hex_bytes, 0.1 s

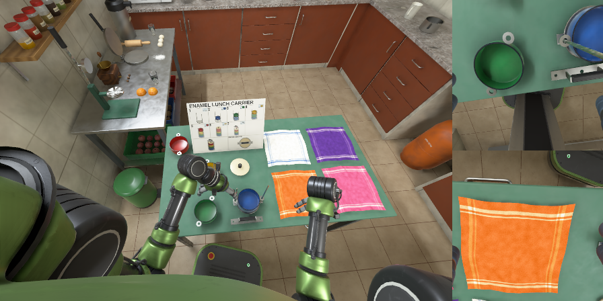R 369 790 228, 0 100 -1, -97 -1 -23, 126, tips 0 -75 146, 12 74 147, -12 74 147. L -35 750 258, 0 100 0, 99 0 -16, 126, tips 0 75 145, 12 -74 146, -12 -75 146. Base. Camera 1792, 0 85 53, 100 0 0

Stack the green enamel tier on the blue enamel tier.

8008008008008008000008008008008008008008008008007DA7668888067FC72A00A800800800800800800800800800800800800
